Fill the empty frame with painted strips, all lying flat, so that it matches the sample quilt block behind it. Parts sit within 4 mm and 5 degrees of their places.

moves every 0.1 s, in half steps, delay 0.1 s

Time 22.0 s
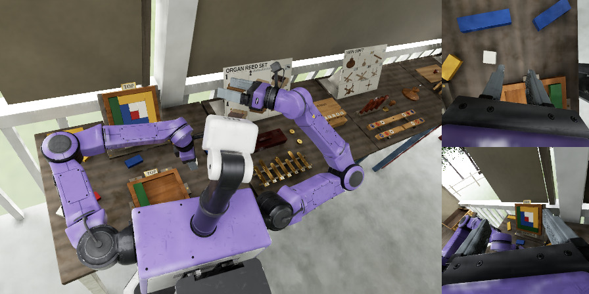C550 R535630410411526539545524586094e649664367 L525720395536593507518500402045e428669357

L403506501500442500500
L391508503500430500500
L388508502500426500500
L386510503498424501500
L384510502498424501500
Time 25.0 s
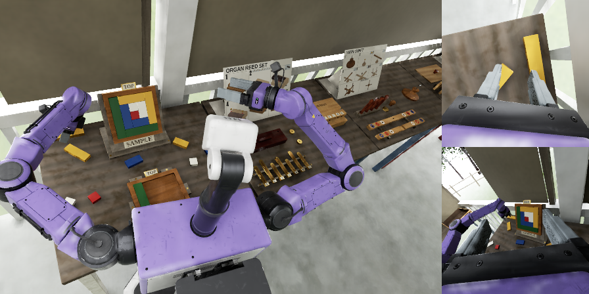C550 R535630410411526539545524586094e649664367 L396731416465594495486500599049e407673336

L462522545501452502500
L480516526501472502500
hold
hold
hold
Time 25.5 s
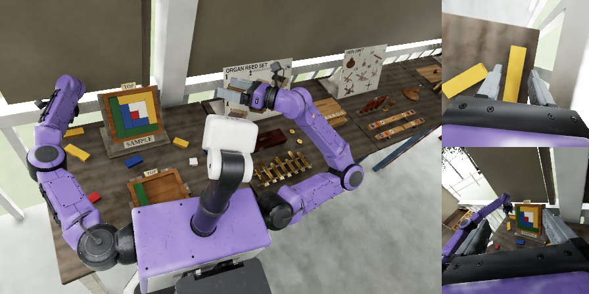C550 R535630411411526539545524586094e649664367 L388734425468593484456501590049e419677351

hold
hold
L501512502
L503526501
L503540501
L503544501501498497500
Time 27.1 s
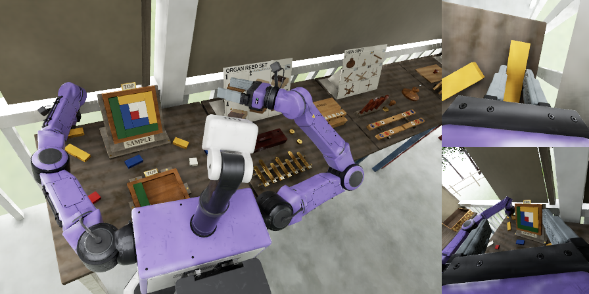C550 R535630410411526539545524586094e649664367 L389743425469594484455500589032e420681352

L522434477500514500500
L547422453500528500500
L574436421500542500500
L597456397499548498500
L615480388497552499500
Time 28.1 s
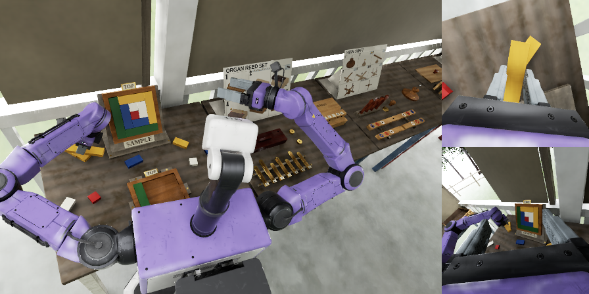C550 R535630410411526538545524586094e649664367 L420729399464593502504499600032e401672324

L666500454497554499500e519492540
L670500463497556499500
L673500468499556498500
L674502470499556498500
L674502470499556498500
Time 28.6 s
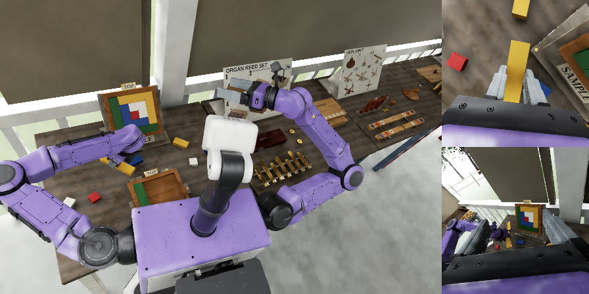C550 R535630410411526539545524586094e649664367 L454729390467593515542500591032e405670332

L674502470499556498500
L673504468499556498500
L671508469499556498500
L660516470499552498500
L643526475499546498500
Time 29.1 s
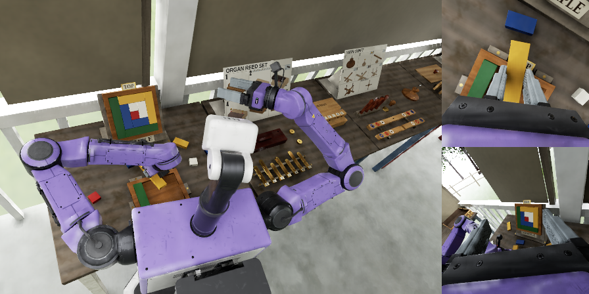C550 R535630410411526539545524586094e649664367 L488729384475593526573501568032e421668352

L605534481500536496500
L568536487500526496500
L535528493501516497500
hold
L504506500500504500500
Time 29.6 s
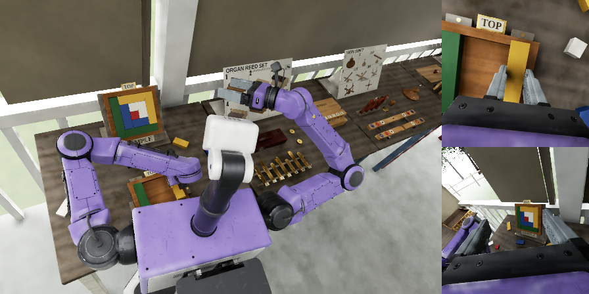C550 R536630410411526539545524586094e649664367 L509735381483593531587500548032e435672362

hold
hold
L500500500
hold
L502504499
L502506499
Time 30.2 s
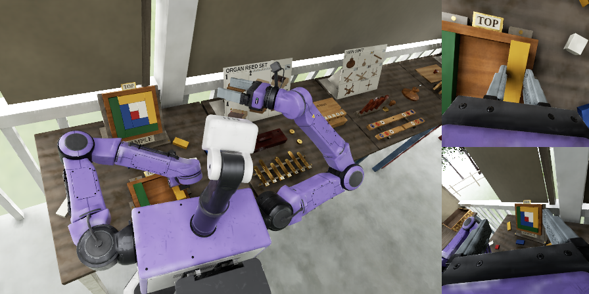C550 R535630410411526539545524586094e649664367 L509736381483593531588500547032e436672362

L502510499
L500510500
L501512497
L503512496
L503512496
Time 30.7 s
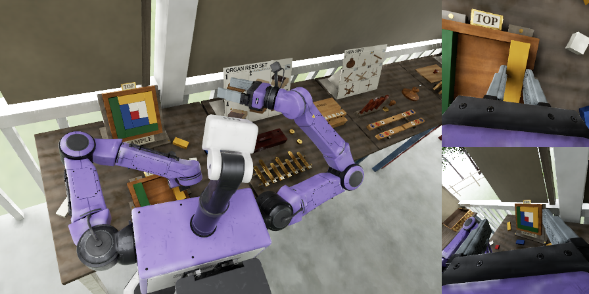C550 R535630410411526539545524586094e649664367 L510738380483593531588500547032e436673362

L502512499
L501514502
L502512504
hold
L503504501500500500510
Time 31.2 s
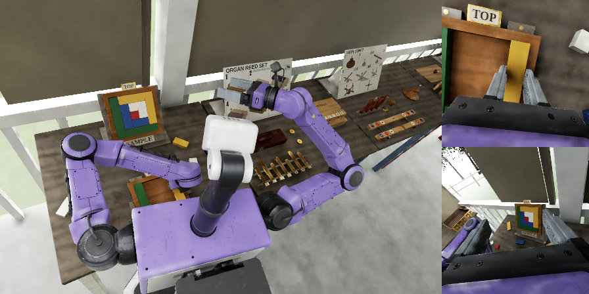C550 R535630410411526539545524586094e649664367 L510741381483593531588500547032e437675363

L502502499500500500508
hold
hold
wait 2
L496480500
L485462501500496500509
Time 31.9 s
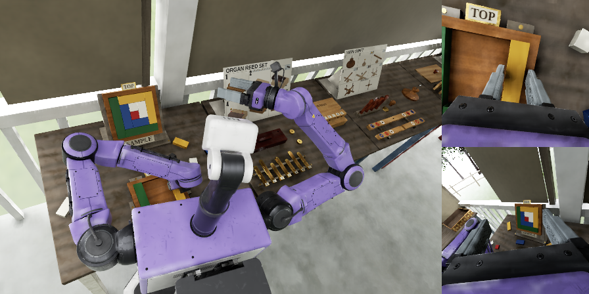C550 R535630410411526539545524586094e649664367 L510741380483593531588500547040e437675363

L448448505500490500500
L408452510500482500500
L367464513499476498500
L346478516499472498500
L335490517497470499500
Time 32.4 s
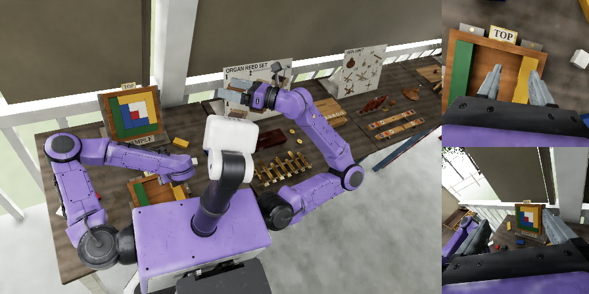C550 R536630410411526538545524586094e649664367 L499733382481593530584500554049e426670356

L331496518498470501500
L334498524498470501500
L334500528498472501500
L334500537498472501500
L335500543498472501500e461514412
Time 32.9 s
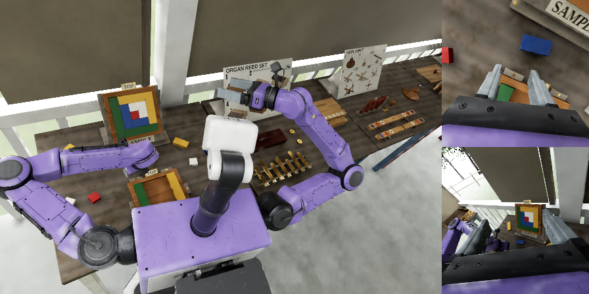C550 R535630410411526538545524586094e649664367 L468731385477594525573499568049e405671332

L337502551500470500500e473516431
L340502557501470502500e483512450
L343502562501470502500e489512470
L346502565501472502500e496508488
L358506561500474500500
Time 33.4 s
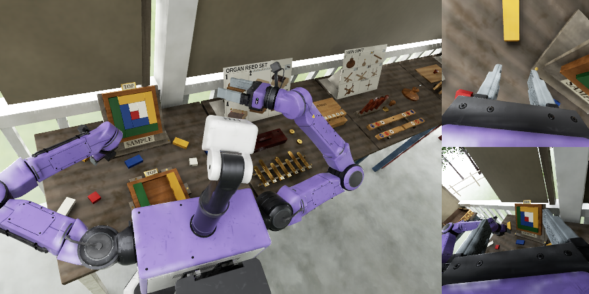C550 R535630410411526539545524586094e649664367 L433732396473594519556500583049e399673317

L376512552500476500500
L406514540500482500500
L437516526501486502500
L465514516
hold
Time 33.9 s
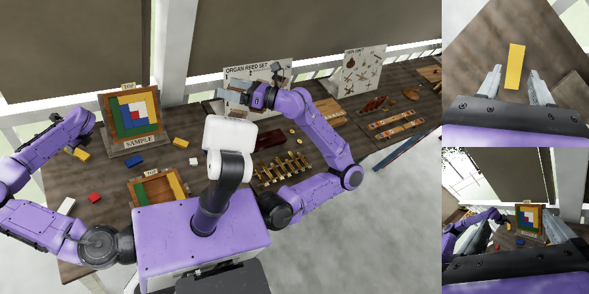C550 R535630410411526539545524586094e649664367 L409733406471595514543500590049e399675318

hold
hold
hold
L500512500
L500526500
L500538500
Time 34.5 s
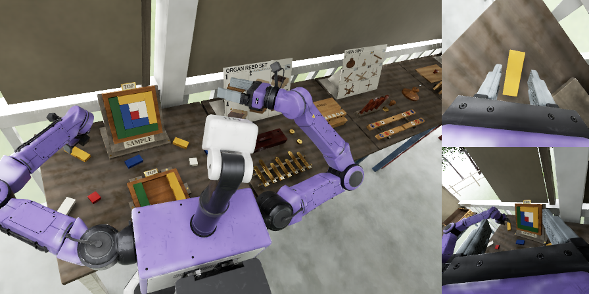C550 R535630410411526539545524586094e649664367 L407735407470594514541500591049e399675319

L500542500
L500536500
L501528497
L501518497
L500508500500500500460
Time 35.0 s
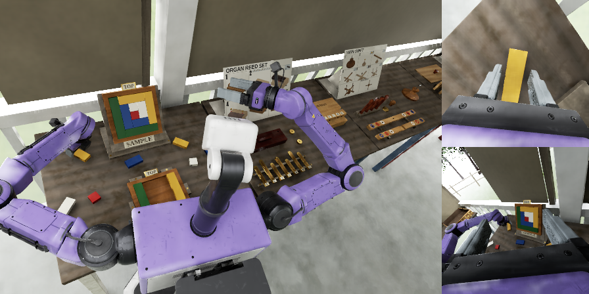C550 R535630410411526539545524586094e649664367 L407742407470594514541500591049e399677320

L500504500500500500460
L500500500500500500460
L500500500500500500490
L500498500500500500490
L500480500500500500490
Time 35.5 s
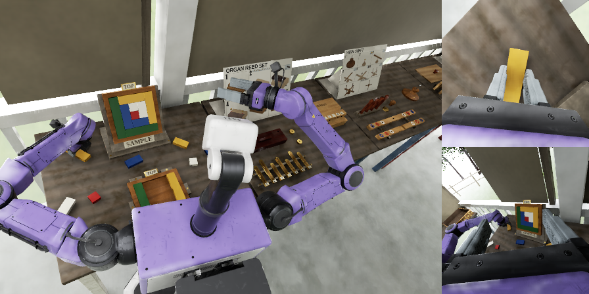C550 R535630410411526539545524586094e649664367 L407743406470594514541500591032e399678320

L504458498500504500500
L520436492500522500500
L542428480500542500500
L566440470498562501500
L581456460498570501500
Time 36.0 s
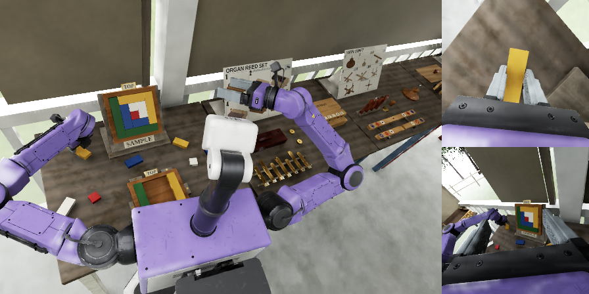C550 R535630410411526538545524586094e649664367 L411733405472594518553499585032e398675317

L592476456497574499500
L598488453499576498500
L600496454499576498500
L602500453499576498500
L604500457499576498500
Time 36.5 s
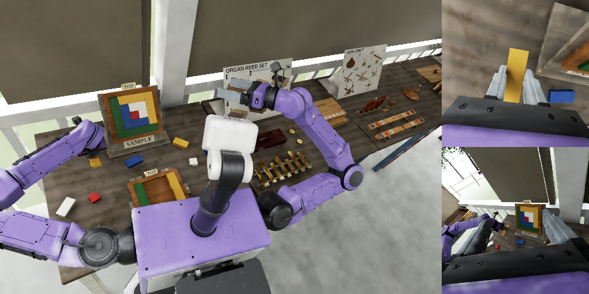C550 R535630410411526538545524586094e649664367 L430729396484594529589500546032e397674308

L606500460499576498500
L608500464500576500500
L609502467500576500500e498506510
L611502471500576500500
L611500475499576498500
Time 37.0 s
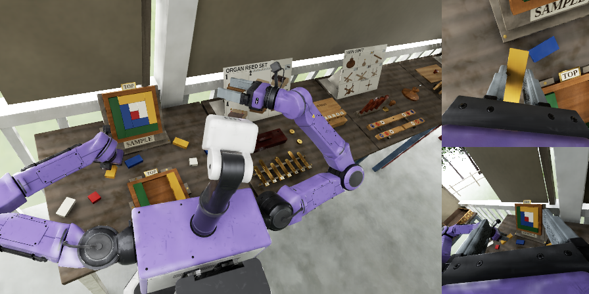C550 R535630410411526538545524586094e649664367 L449729389499594533600501500032e396674306

L611500480499576498500
L612500482499576498500
L613504483499576498500
L612508482499576498500
L609516484501576497500
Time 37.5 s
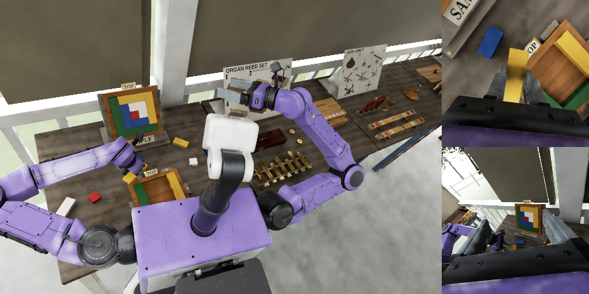C550 R535630410411526539545524586094e649664367 L474729384518595527583500444032e398673316

L603524485501572497500
L578534489501562497500
L552536491500548500500
L525528496500530500500
L510516497
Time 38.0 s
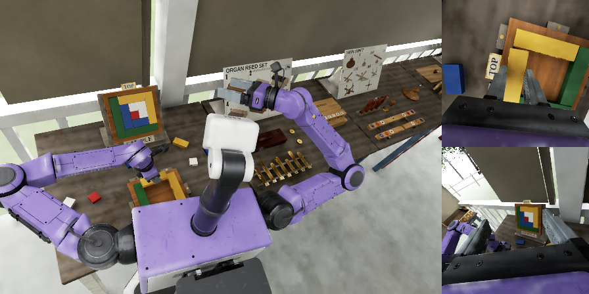C550 R536630410411526539545524586094e649664367 L491735382528594516550500413032e403673330

hold
hold
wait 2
L501500502497500506500
L501500502493500513500
L503502501
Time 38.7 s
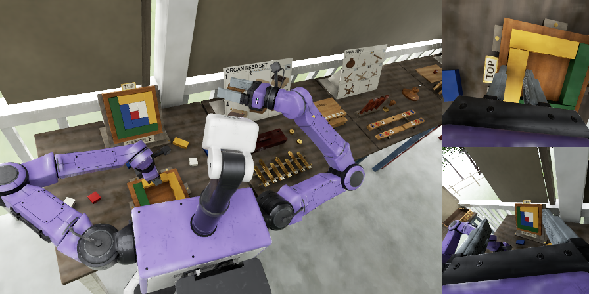C550 R535630410411526539545524586094e649664367 L492736382529594515547500412032e404674331

L501506502
L503510501
L503512501
L503512501501500497500
L503512501502500495500
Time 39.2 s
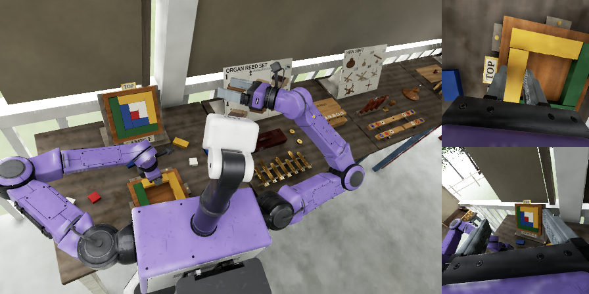C550 R535630410411526539545524586094e649664367 L492737382524596512547500412032e406673335

L501512502505500493500
L498512501505500493500
L496514500505500493500
L496512500
L496508502
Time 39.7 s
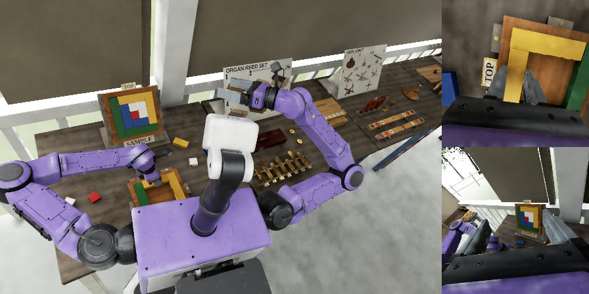C550 R535630410411526539545524586094e649664367 L492740382528595515547500412032e405675333

L498504501501500497510
L498502501499500498508
hold
L500500500500500500500
hold
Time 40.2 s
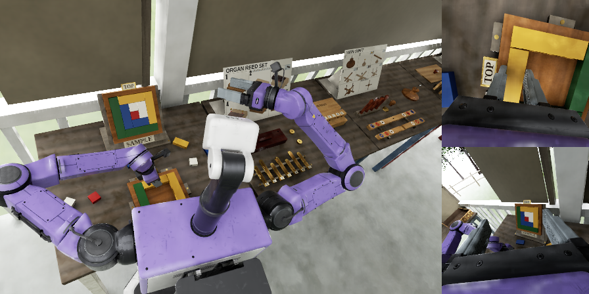C550 R535630410411526539545524586094e649664367 L492741382530594515547499412032e404676332

hold
L500500500
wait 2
L500486500
L500468500
L500440500
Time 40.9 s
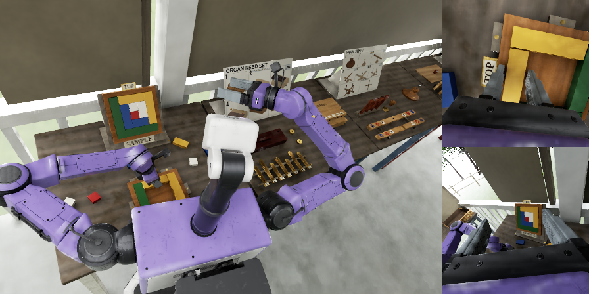C550 R535630410411526539545524586094e649664367 L492741382529594515547500412040e404676332

L500420500
L500412500e501470493
L500416500
L500434500
L500452500
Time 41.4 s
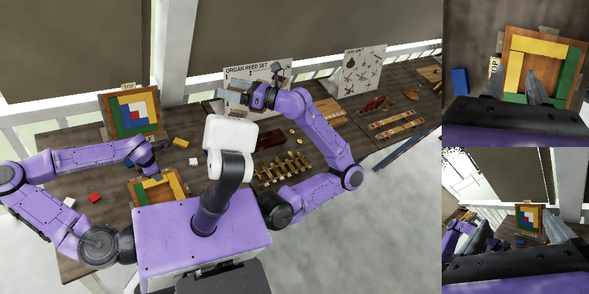C550 R535630410411526539545524586094e649664367 L492726382529594516547500412040e404670330

L500474500
hold
hold
hold
L500500500
B494500505
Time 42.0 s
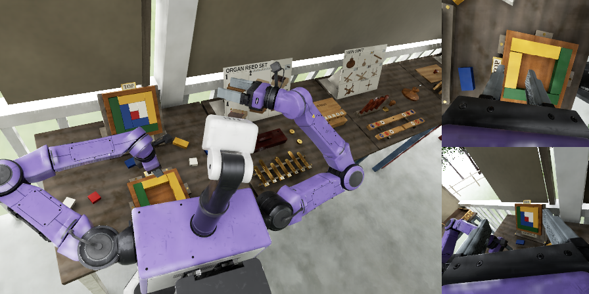C550 R535630410411526539545524586094e649664367 L492720382529594515547500412040e404668330

B482500513
B468499524
B456499533
B446498540
R499498494 L500498496 B438498545
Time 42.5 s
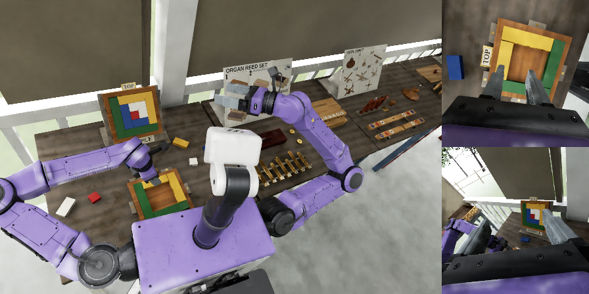C550 R532631401409526533540525589094e649664363 L491720370529594517552499414040e406668312

B433497550
B431497551
B431497551
B434497548
B440497544
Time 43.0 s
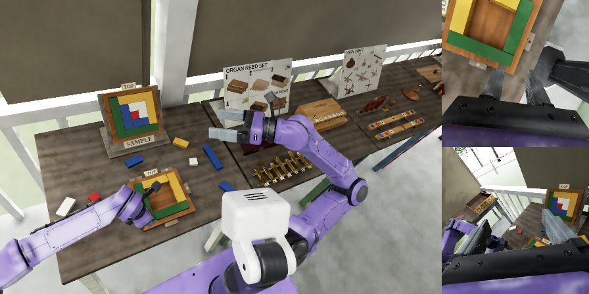C550 R528630368405526518524524594094e648664352 L492720331525594522565500424040e418668261

B449498537
B461499527
R499502507 B473499518
B487500510
L498502505 B496500498
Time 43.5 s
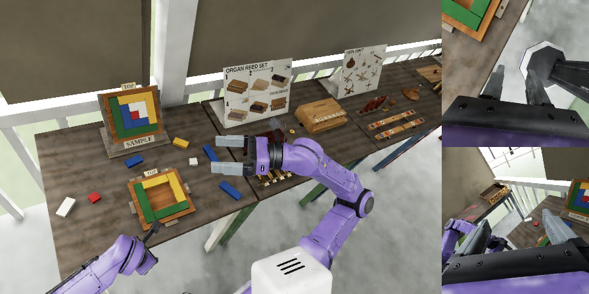C550 R528630346404526507513524596094e650664343 L497720305522594525573500432040e432668226

B501500484
R498502505 B501500469
R504500500 B500500455
R508498498 L504498500 B500500443
L504500500 B500500433
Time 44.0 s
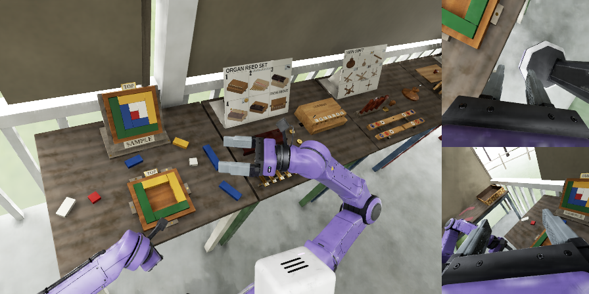C550 R535630347404526513519524595094e657664336 L501720308524594523569500428040e432668234

R503500501 B500500425
B500500420
L502500499500502500500 B500500417
B500500418
B500500421
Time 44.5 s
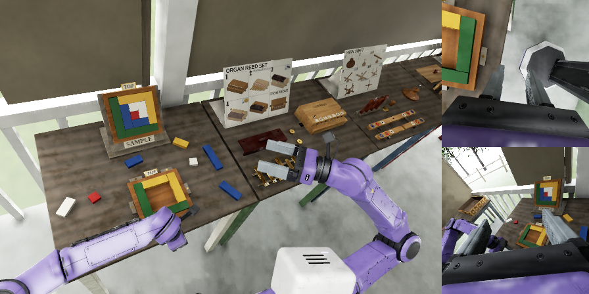C550 R565630351411526537543524587094e679664309 L522720322529594516548500412040e435668268

B500500428
L498500501 B500500436
B500500446
B500500458
B500500473
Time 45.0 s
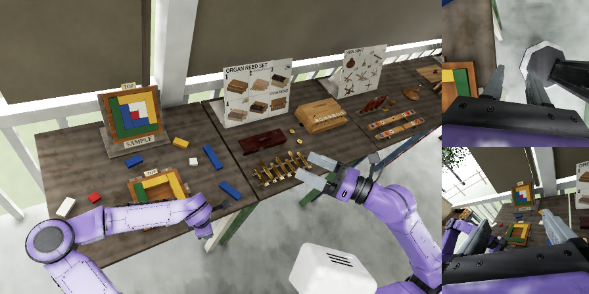C550 R591630347422526557562524574094e692664279 L543720329532594508525500403040e445668298

R496500502 L497500499500498500500 B500500488
R494500501 L496500500
hold
hold
hold
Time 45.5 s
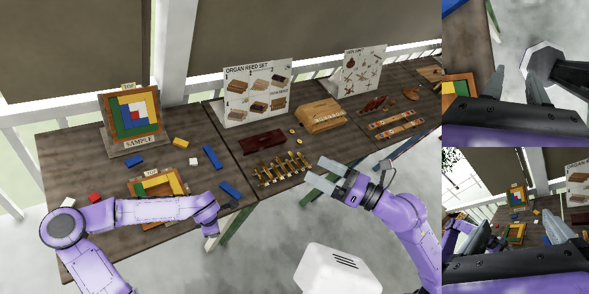C550 R596630346425526561566524571094e694664273 L547720330532594507521500402040e448668304

hold
L508504516500492500509
L515506533500480500500
L522510550500462500500
L525510557500444500500
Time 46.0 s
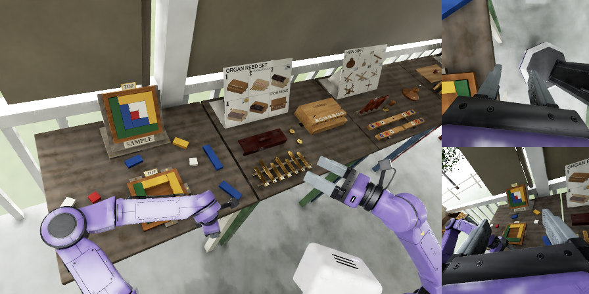C550 R596630345425526561566524571094e694664273 L547720332532594508525500403049e449668305

L525512561502434499500
L525512561502428499500
L524512562502426499500
L524512562502426499500
L524512562502426499500
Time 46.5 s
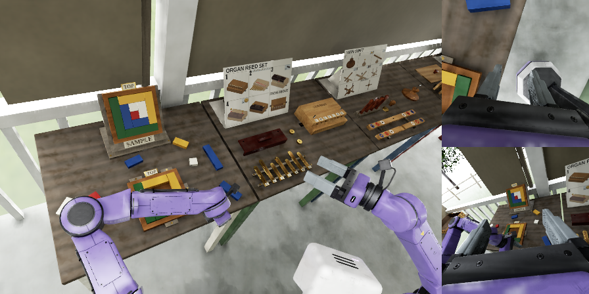C550 R596630345425526561566524571094e694664273 L552723344526594521564500423049e457667312

L525512561502428499500
L523512558502428499500
L522512559502428499500
L521512557503426501500
L521512557503426501500
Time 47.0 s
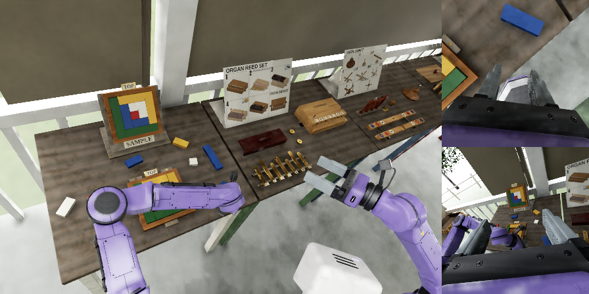C550 R596630345425526561566524571094e694664273 L557725355514594530592500460049e469666319

L523512556503426501500e576506528
L523512556503428501500
L522514554502428499500
L522514554502428499500
L521514552503426501500
